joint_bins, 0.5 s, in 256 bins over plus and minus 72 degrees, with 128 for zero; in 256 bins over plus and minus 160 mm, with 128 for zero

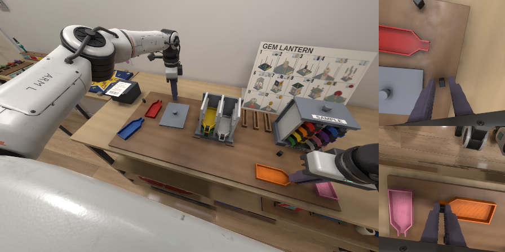R joints 91 71 -97 134 -102 81 -117, 362 -266 842, 16 0 -99, -3 100 0, 11. L joints 96 16 -124 33 -60 78 122, 645 265 838, 0 0 -100, 94 34 0, 30. Torso joints 299. Base. Camera 141 24 1262, 60 19 -78, 31 -95 0

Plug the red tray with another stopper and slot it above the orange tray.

139 122 133 131 140 138 144 0 128 129 128 129 128 128 128 59 128 128 128 128
